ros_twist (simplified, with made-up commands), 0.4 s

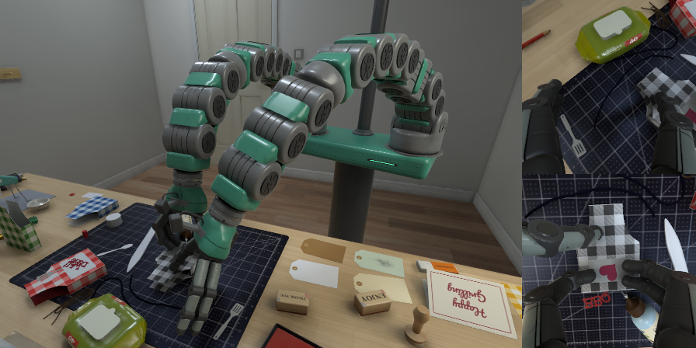R 854 -66 791, 26 5 -96, 31 -95 3, 32, tips 0 -25 130, 12 24 131, -12 24 131. L 929 32 803, 53 -23 -82, -45 -89 -4, 126, tips 0 75 145, 12 -74 147, -12 -74 147. Camera 1112 358 1171, -72 -57 -40, -62 79 -1

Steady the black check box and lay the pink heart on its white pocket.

right_twist: {linear: {x: 0.002, y: -0.027, z: 0.055}, angular: {x: -0.05, y: -0.07, z: 0.11}}
right_gripper: {position: 0.032}
right_thumb: {thumb_x: 0.000, thumb_y: 0.000, thumb_z: 0.000}
right_index: {index_x: 0.000, index_y: 0.000, index_z: 0.000}
right_middle: {middle_x: 0.000, middle_y: 0.000, middle_z: 0.000}
left_twist: {linear: {x: 0.000, y: 0.000, z: 0.002}, angular: {x: 0.00, y: 0.00, z: 0.00}}
left_gripper: {position: 0.126}
left_thumb: {thumb_x: 0.000, thumb_y: 0.000, thumb_z: 0.000}
left_index: {index_x: 0.000, index_y: 0.000, index_z: 0.000}
left_middle: {middle_x: 0.000, middle_y: 0.000, middle_z: 0.000}
